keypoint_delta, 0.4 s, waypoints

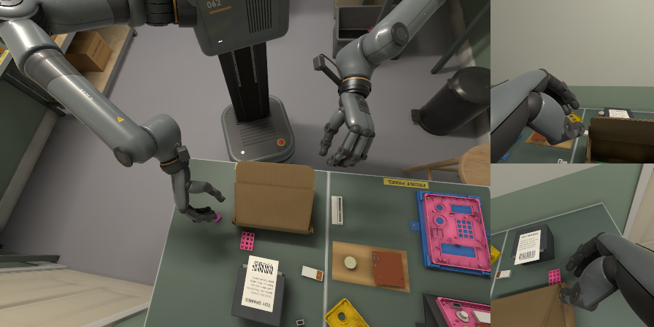R -150 572 112, 69 70 -18, -52 31 -80, 29, tips 17 24 123, 26 70 124, 6 70 125, -15 70 121. L 124 489 203, -48 66 -58, -34 47 81, 22, tips 17 -28 124, 25 -66 124, 6 -66 124, -14 -66 121. Base. Camera 1523, -12 92 36, 99 13 0

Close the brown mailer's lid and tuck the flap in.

R550524389513452590537485597t500500500i500500500m500500500r500500500 L426473495515503488495480488t500500500i500500500m500500500r500500500 B500500500
